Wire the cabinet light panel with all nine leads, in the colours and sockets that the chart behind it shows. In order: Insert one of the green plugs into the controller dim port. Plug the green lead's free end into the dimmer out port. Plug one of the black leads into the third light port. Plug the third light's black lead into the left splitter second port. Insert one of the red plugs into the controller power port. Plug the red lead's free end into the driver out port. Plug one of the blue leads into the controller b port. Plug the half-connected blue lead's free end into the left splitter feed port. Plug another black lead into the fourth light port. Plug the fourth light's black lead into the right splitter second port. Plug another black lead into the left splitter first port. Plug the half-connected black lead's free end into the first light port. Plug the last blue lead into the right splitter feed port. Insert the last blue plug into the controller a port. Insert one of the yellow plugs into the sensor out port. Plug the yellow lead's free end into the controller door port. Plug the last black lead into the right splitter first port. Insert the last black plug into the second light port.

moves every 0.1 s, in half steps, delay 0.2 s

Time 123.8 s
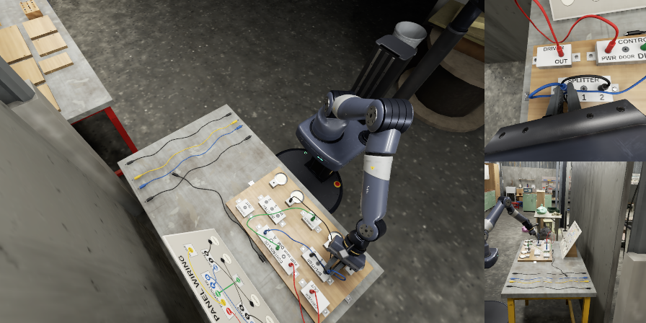C560 R580737272463582456422498563011e603632361

R499504503
R499508503
R499510503
R499510503
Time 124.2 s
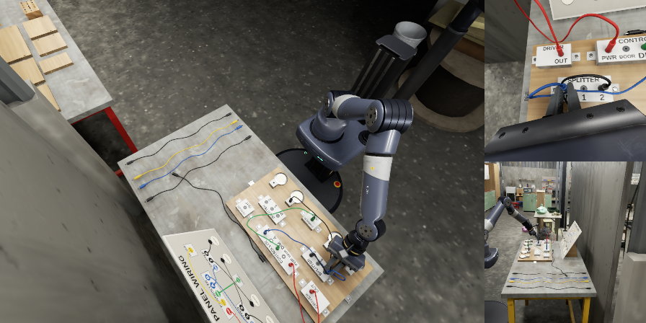C560 R580738272463582456422498563011e603633361

R499512503
R499520503
R498526501
R497526499
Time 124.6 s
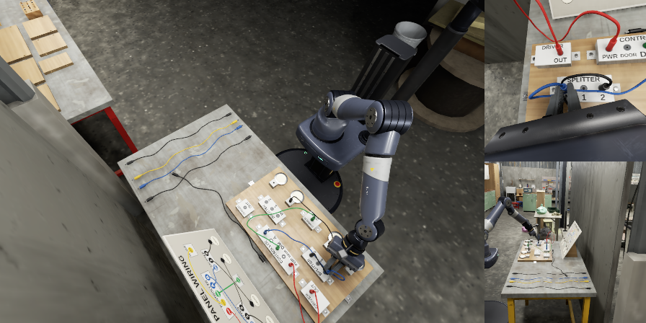C560 R580739272462582456422498563011e603633361

R496526498
hold
hold
R498512501
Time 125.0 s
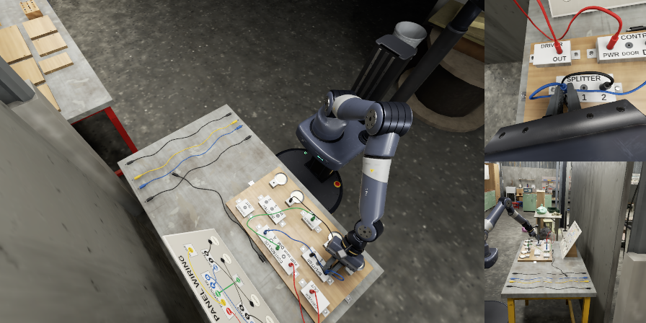C560 R580741272462581456423499563011e603635360

R501500502
R501498502
hold
hold
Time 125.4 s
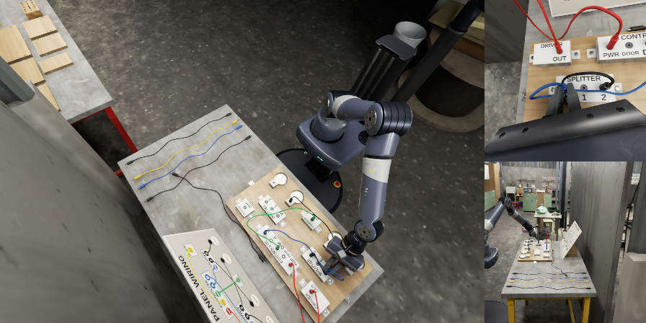C560 R580741272463582456423498563011e603634360

R501496502500500500511
hold
hold
hold
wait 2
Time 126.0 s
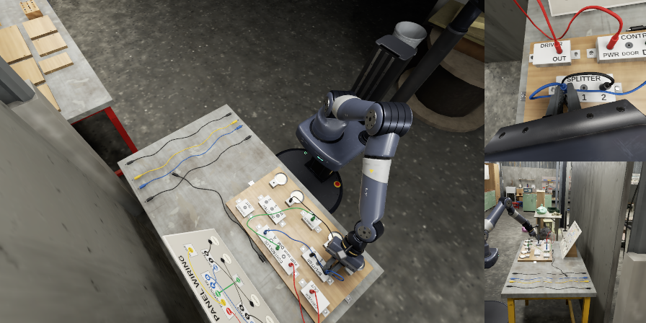C560 R580741272463582457423498563011e603634360

hold
hold
R499500503
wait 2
R506480510
R512454521
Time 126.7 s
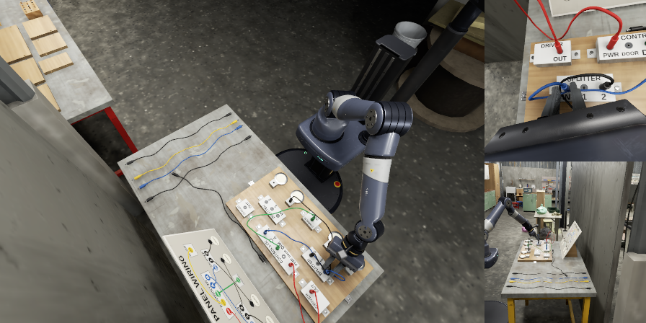C560 R580740272463582457423498563022e603634360

R510426526505496502500
R500412532513490502500
R461422545518486504500
R424442557521484504509
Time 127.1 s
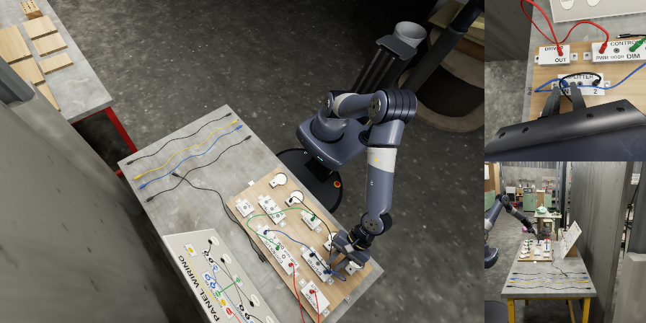C560 R582729276463583458421496561022e604628366

R401466565525482504500
R393484570529478507500
R392494568530476508500
R390496569532474507500
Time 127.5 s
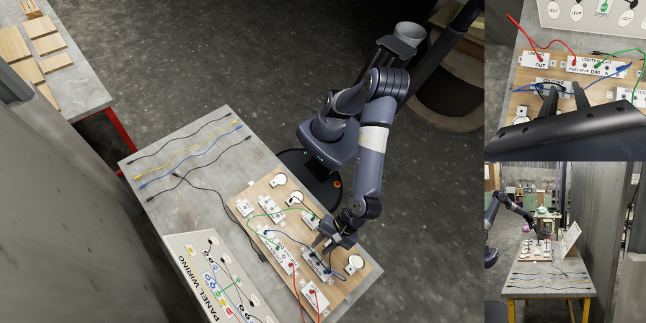C560 R568718286465587466415486551031e598619377

R389498572534472508500
R394500572534472508500
R394500572537470509500
R393498570538470511500
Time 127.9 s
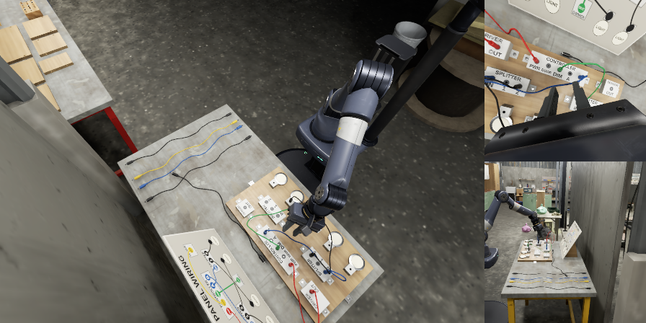C560 R541717303465592483408470525031e588618381

R391498571538470511500
R389498572540468510500
R393498570540468510500
R394498569540468510500
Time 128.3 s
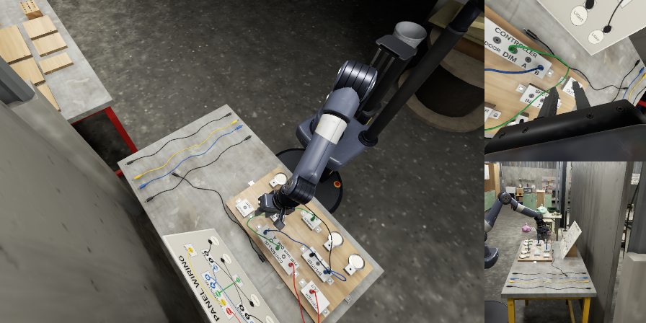C560 R517718318461592500408461494031e578620382

R391498571541468511500
R391498571538470511500
R391498571538468511500
R394498569538470511500
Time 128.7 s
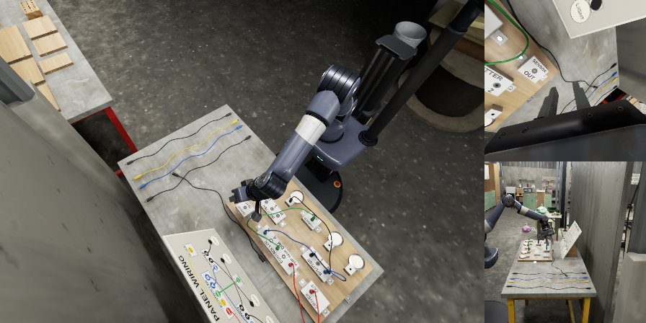C560 R494718333453587517416462461031e569625382

R393498570538470511500
R392498568535470510500
R393500570533472509500
R394504569533474509500
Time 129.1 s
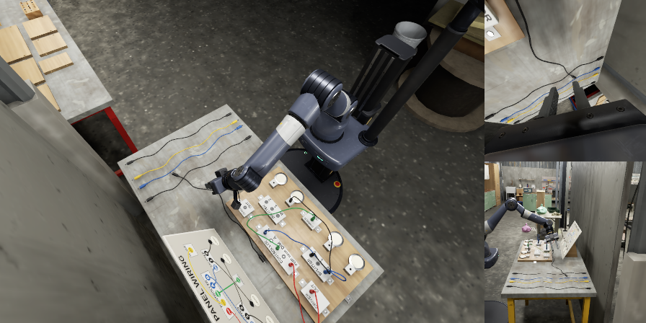C560 R470718348443577528430473434031e559630383

R393514567530476508500
R398528564527476508500
R415556553525478507500
R437580538522482506500
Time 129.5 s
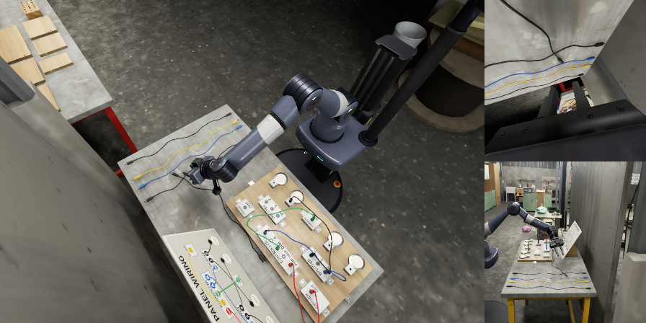C560 R447720363433566534445487417031e547638386

R453590527517484506500
R468582516512488505500
R480560509506494503500
R488542507
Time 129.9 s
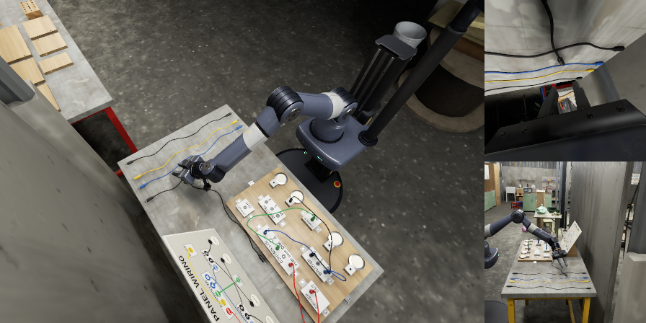C560 R434735371427559535456498410031e536651387

R493520504
R497508502
hold
hold
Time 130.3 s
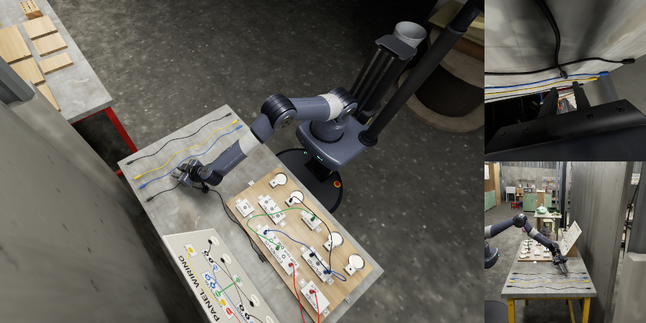C560 R431745372426557535458500409031e532659387

hold
hold
hold
R503498501
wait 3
R494510501498498501492
R488522500
R492526502500498500500
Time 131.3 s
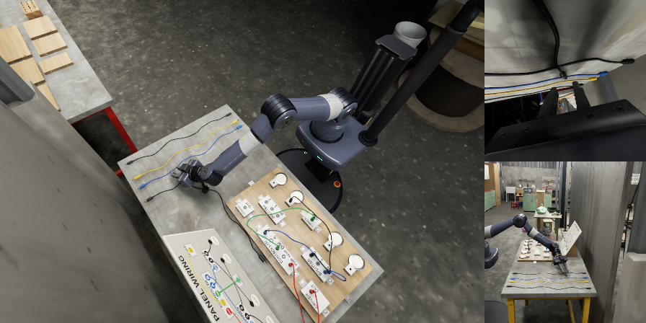C560 R431745372426557534458500409031e532659387

R498522501
R501516502
R501512502
hold
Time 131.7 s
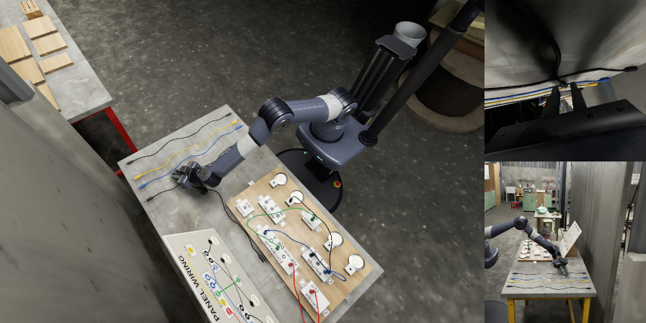C560 R429751372425557533459500409023e530663387

R501500502500500500477
hold
hold
hold
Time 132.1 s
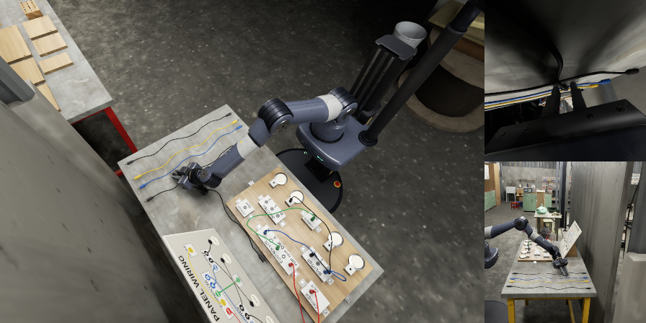C560 R429751373425557533459500409018e530664386

hold
hold
R501476502501502502500
R499450507501506502500
R492424523501508502500
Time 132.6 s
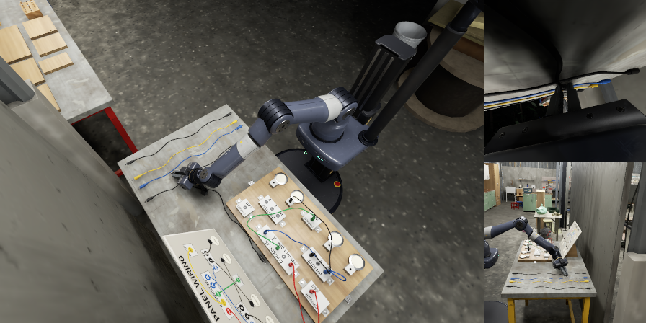C560 R429751372425557533459500409011e530664386

R484418541502510503500
R474418556502512503500
R468420566502514503500
R464426575503514505500
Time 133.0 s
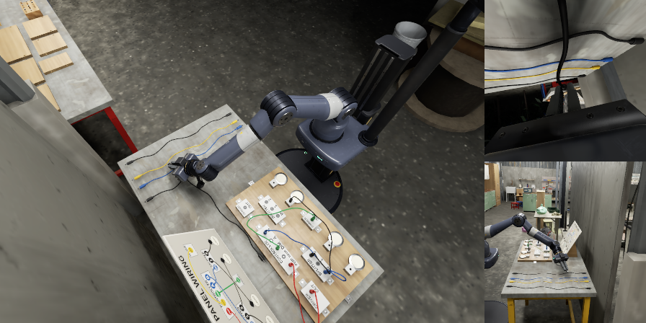C560 R426736378426555539454500411011e532657389

R463430576503514505500
R462430579503514505500
R464430578503512505500
R464434578502512503500
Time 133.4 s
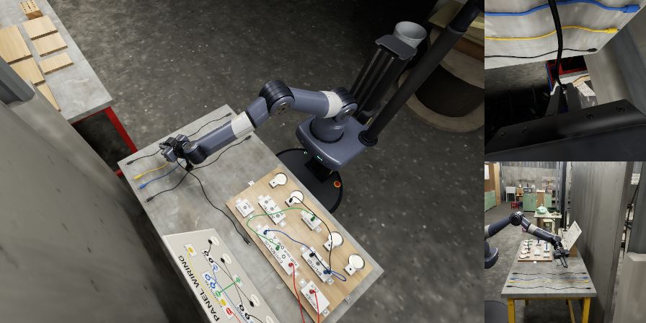C560 R418720394429552547444500417011e530653396

R464432578502514503500
R464434575503512505500
R463432576503512505500
R467438572502512503500
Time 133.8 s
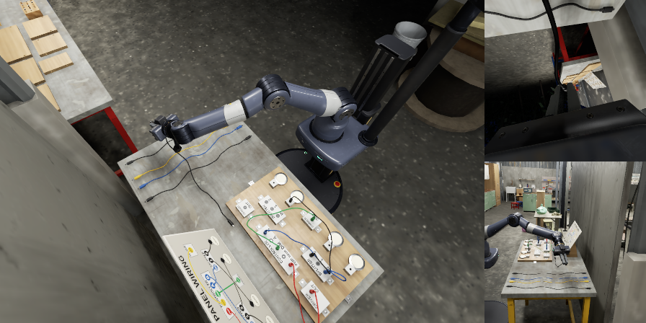C560 R410706411433550555437500423011e527653403

R472446560502510503500
R481462540502506503500
R488474527502504503500
R496486514
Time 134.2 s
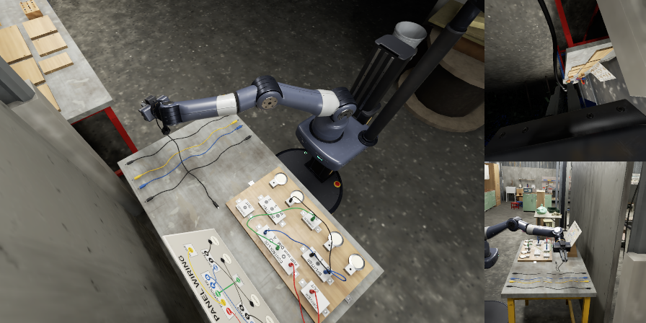C560 R402694425436547561431500428011e523660409

R502494503500502500500
hold
R502500499
hold
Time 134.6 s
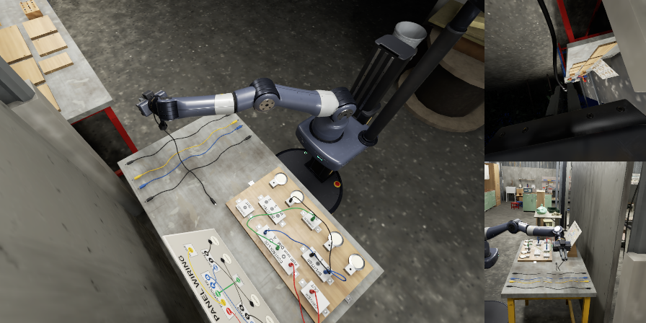C560 R401691427437546562430499429011e521663410

hold
R519496505500506500500
R538496515496512498500
R564496524492522498500
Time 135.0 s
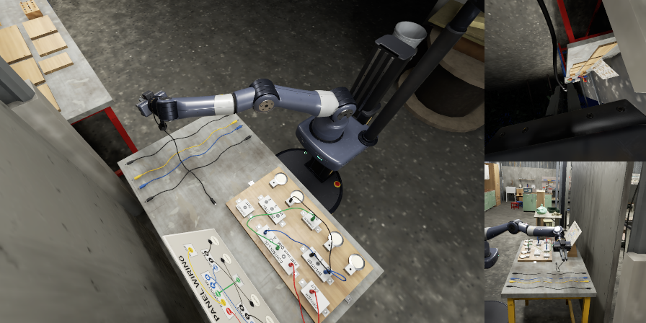C560 R402692427437546563429500429011e521664410

R588498533488532495500
R607496538487538493500
R618496541486542492500
R624498540486544492500
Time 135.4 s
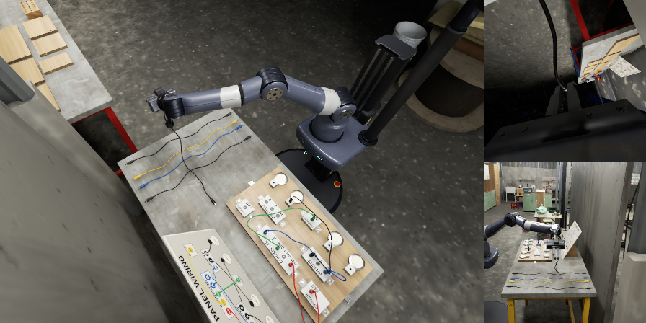C560 R416691433451552570418497443011e526651411

R623500534486546492500
R627502525484546493500
R629506512483546494500
R628508499480546497500
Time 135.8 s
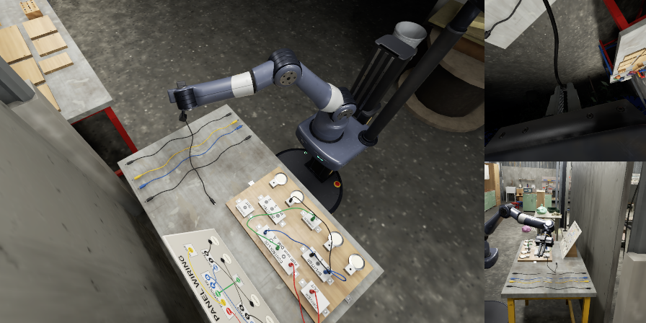C560 R439691440474560576405497469011e536637414

R627512485478544501500
R626516470473544506500
R619520458471544510500
R615522444469544511500
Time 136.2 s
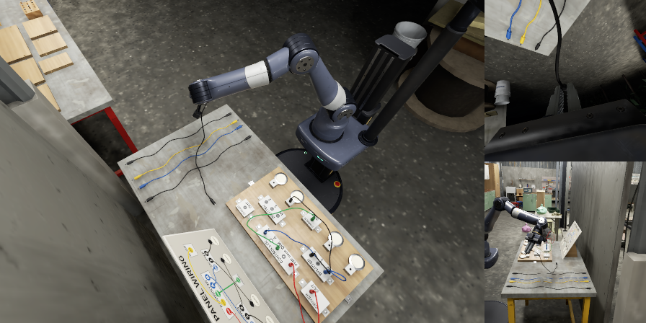C560 R466693440498571571400497501011e546625416

R608524434469542511500
R604526428469542511500
R600526425469542511500
R595528421469542511500
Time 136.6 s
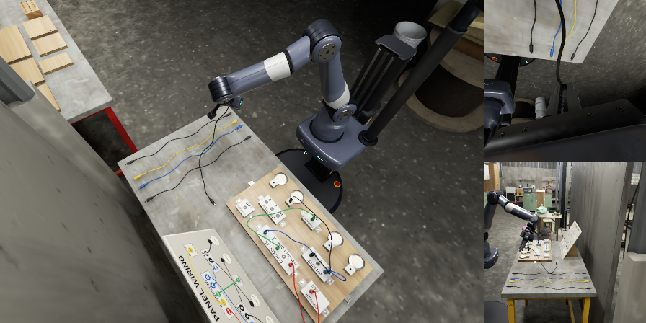C560 R491698429512584553406492534011e560615418

R592530416468542513500
R586530412468540516500
R584532409466536521500
R576536407465530531500
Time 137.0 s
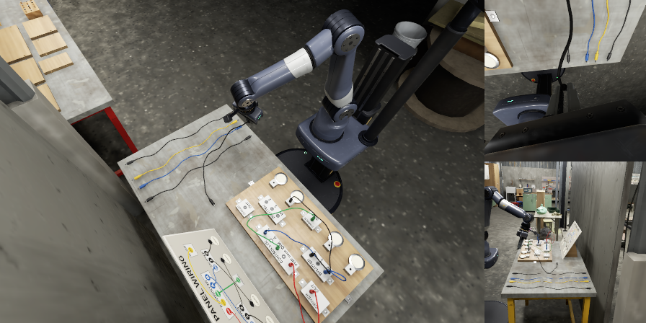C560 R514705409516595525424495565011e574609419

R568538402465524543500
R560538399465522547500
R549536403467520546500
R537536415469518543500
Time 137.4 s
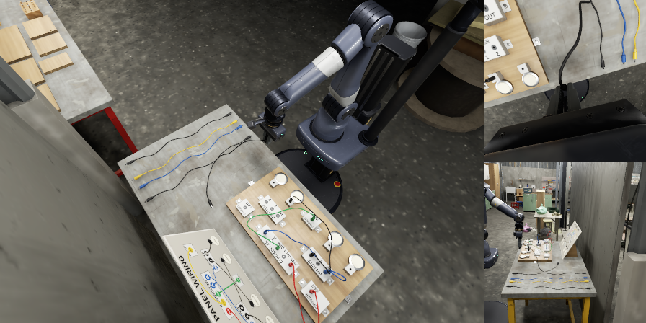C560 R528712392497600503439496579011e592604422

R527530430475514533500
R519524444480510525500
R514522455486506520500
R512520464487504514500
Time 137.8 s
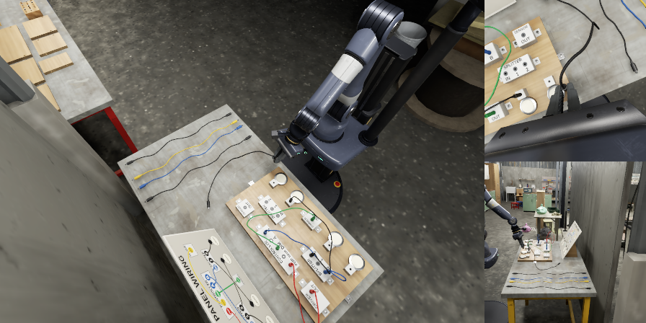C560 R538720373464592484453497588011e599603423

R509522467490504510500
R506528469493504508500
R502534471495504507500
R496538477496502505500
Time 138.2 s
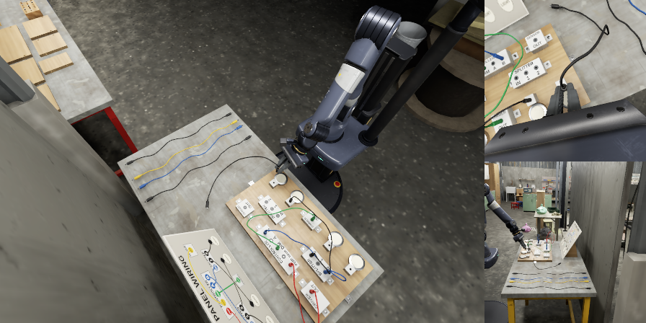C560 R540724366455587479456499590011e596604417

R489536485
R489528493
R494518497
R496508500
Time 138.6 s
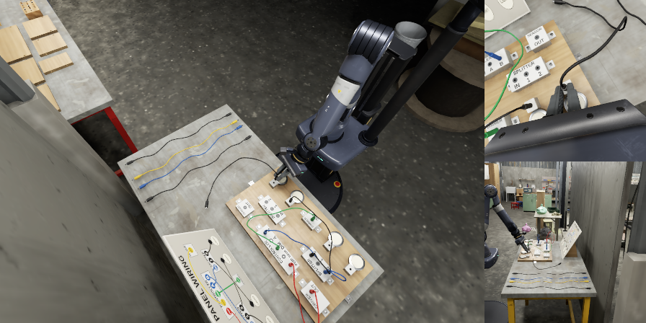C560 R539733360452585478457499590011e589607406

R497504502
R498502501
hold
hold
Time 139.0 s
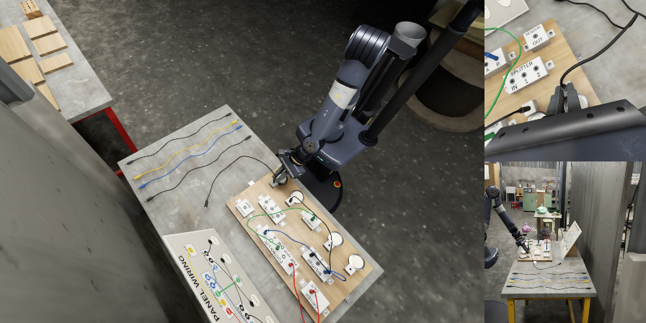C560 R539735360452585478457500590011e587608403

hold
hold
hold
hold
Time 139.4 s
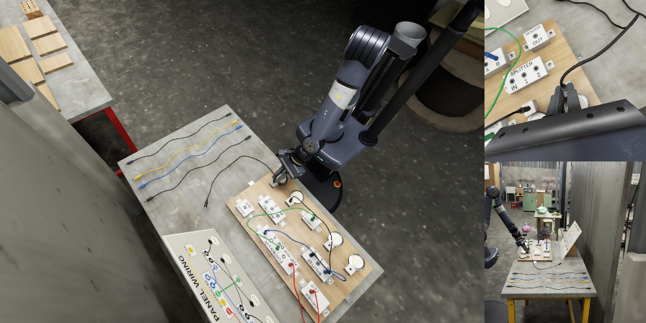C560 R539735360452585478457499590011e587608402

R498500501
hold
R499500503
hold
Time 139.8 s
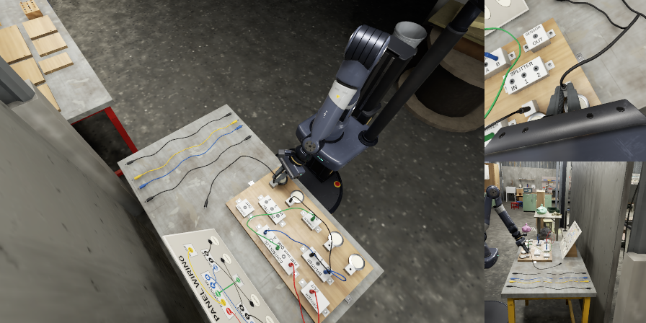C560 R538735360452585478457499590011e587608402

hold
R501506502498500501500
R501514502
R500514500
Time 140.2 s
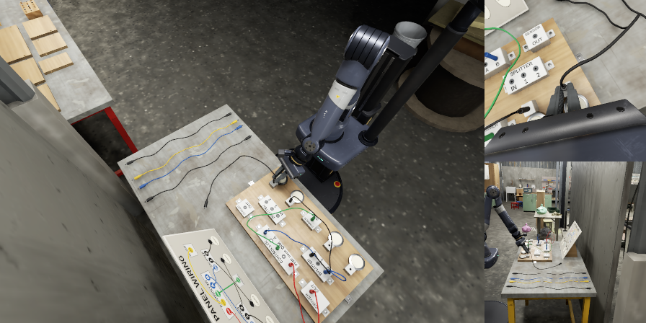C560 R538736360452585478457500590011e587608402

R498512501
R498510501
R499514503
R498520501
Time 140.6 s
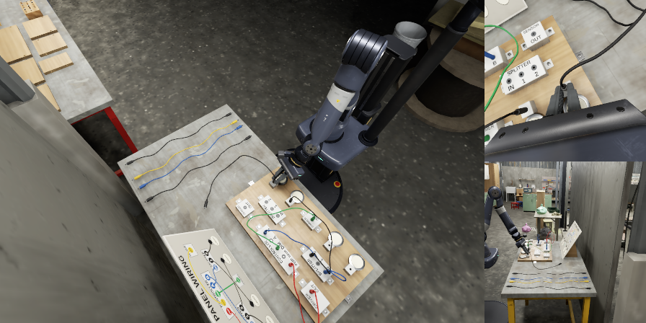C560 R538738360451584477457500590011e585610400

R497524499
R495526498
R495526498
hold
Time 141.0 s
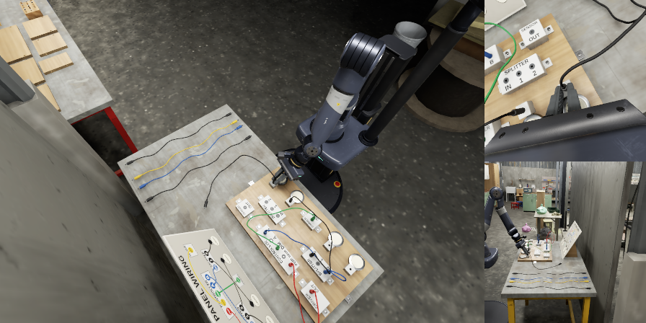C560 R538740360450584477457500590011e583611397

R496520500
R498508501
R501496502
R501494502
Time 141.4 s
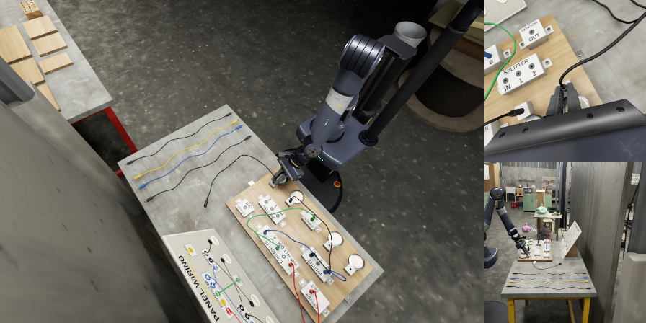C560 R538741360450583476457500590011e583612396

hold
hold
R501494502500500500511
hold
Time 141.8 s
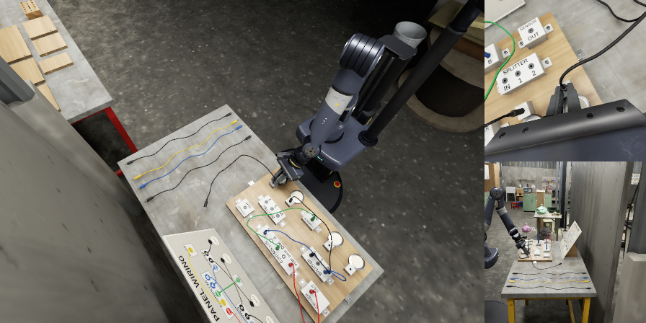C560 R538741360452585477457500590011e583611397

hold
hold
hold
hold
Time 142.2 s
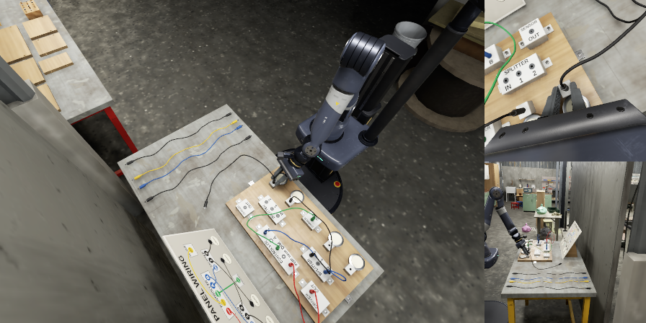C560 R538740360452585477457500590022e583611398

R505488504
R508476507
R514464508500502500500
R514458508499506498500
R511454507498512497500
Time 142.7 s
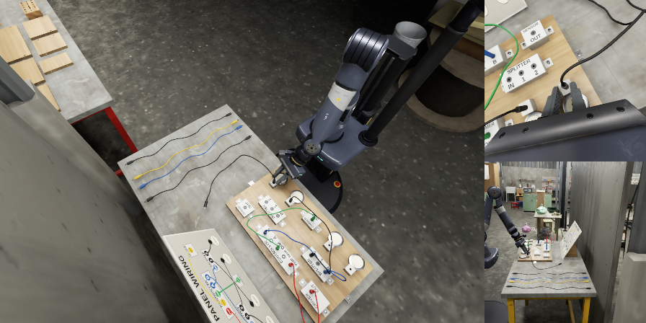C560 R540737361452585478458500591022e586609401

R503452505496520493509
R487448501496530489500
R468446495493540483500
R445460488491548480500
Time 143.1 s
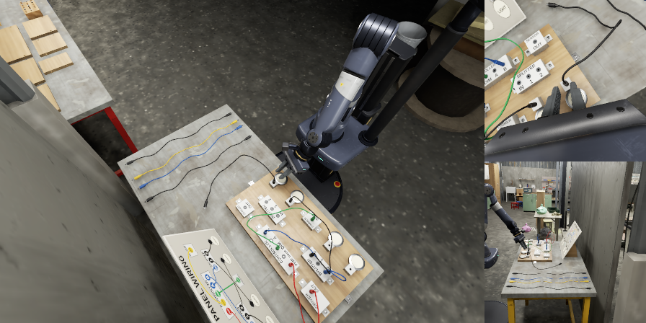C560 R541726362452586481469503595026e593605411

R426474482489554476500
R420486481487556473500
R421492483484556472500
R427496484484554472500
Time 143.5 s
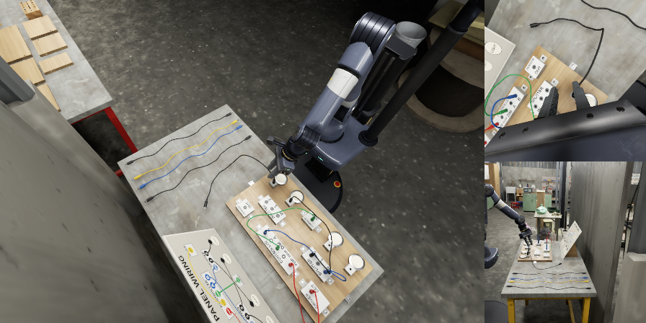C560 R530719359459591490500511599031e591605412

R429496485482554471500
R429498485479552471500
R431498484477550472500
R434500485474550471500
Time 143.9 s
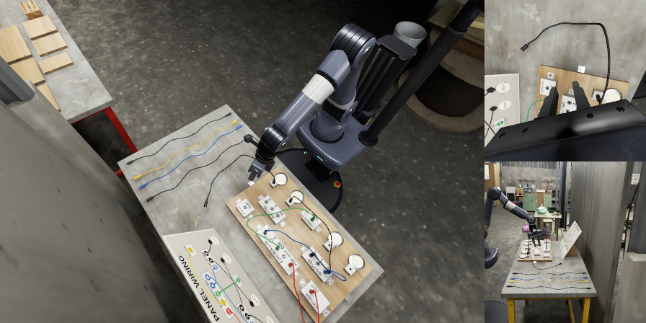C560 R512717355479597491549518585031e578610405

R432500486470548471500
R431500484469546474500
R428502483466546473500
R428506483463544475500
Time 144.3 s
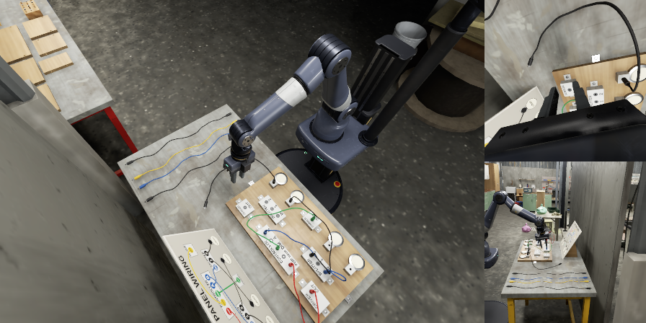C560 R496718351496597476580518557031e564617403

R427510484459542477500
R427518484457542481500
R428530483455542482500
R440552483454540484500
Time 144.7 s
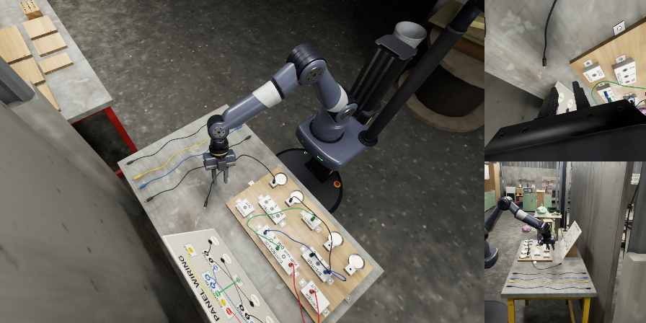C560 R480720347501587450597512523031e549626405

R450574485454538487500
R466580485461532492500
R479578484469524494500
R492558482483514498500
